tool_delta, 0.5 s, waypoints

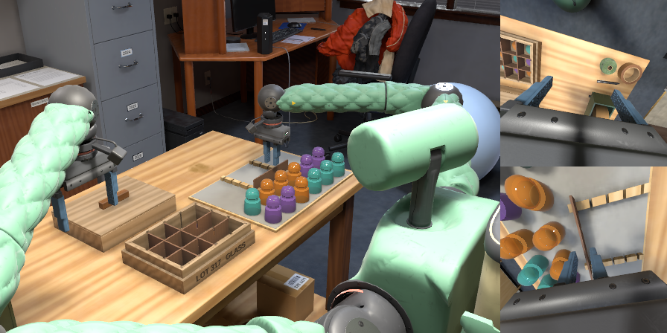R 58 790 1686, 0 100 0, -79 0 61, 24. L -320 557 967, 0 100 0, -58 0 -81, 110. Base. Camera 883, -1 43 90, 100 2 0

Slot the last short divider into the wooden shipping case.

R500500544500500500476 L500500500
